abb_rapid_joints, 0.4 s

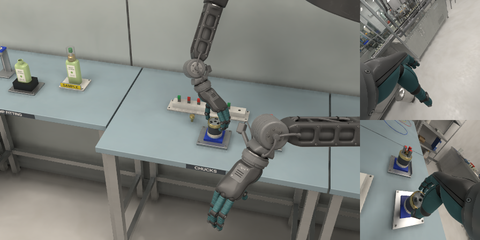R joints -21 55 -33 84 -80 45 63, 177 -347 87, 0 0 -100, -10 100 0, 66, tips 15 6 125, 21 87 126, 4 88 126, -12 88 121. L joints 25 12 -37 83 2 -66 38, 599 95 292, 0 0 -100, -100 0 0, 96, tips 15 12 123, 21 -106 124, 4 -106 125, -13 -107 122. Torso joints 746. Base. Camera 1210 593 1171, -53 -59 -61, -74 67 0
T_ROB_R: MoveAbsJ [-20.6,54.8,-32.5,84.4,-80.4,44.8,62.8], vmax, fine, tool0;
T_ROB_R: g_MoveTo 66.3;
T_ROB_R: Set_thumb [14.8,6.2,124.6];
T_ROB_R: Set_index [20.8,87.3,125.7];
T_ROB_R: Set_middle [4.3,87.7,125.6];
T_ROB_R: Set_ring [-12.2,87.7,121.3];
T_ROB_L: MoveAbsJ [24.7,12.2,-37.3,82.9,2.2,-65.8,38.0], vmax, fine, tool0;
T_ROB_L: g_MoveTo 96.0;
T_ROB_L: Set_thumb [15.0,12.0,123.1];
T_ROB_L: Set_index [21.1,-105.6,124.2];
T_ROB_L: Set_middle [4.0,-106.2,125.3];
T_ROB_L: Set_ring [-12.6,-106.9,121.5];
Set_torso [746.0];
Set_base [0.0,0.0,0.0];

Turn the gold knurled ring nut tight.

T_ROB_R: MoveAbsJ [-1.2,52.4,-49.4,82.2,-102.0,69.7,42.4], vmax, fine, tool0;
T_ROB_R: g_MoveTo 66.4;
T_ROB_R: Set_thumb [14.7,6.4,124.6];
T_ROB_R: Set_index [20.8,87.1,125.7];
T_ROB_R: Set_middle [4.4,87.6,125.7];
T_ROB_R: Set_ring [-12.1,87.2,121.3];
T_ROB_L: MoveAbsJ [24.7,12.2,-37.2,82.9,2.2,-65.8,38.0], vmax, fine, tool0;
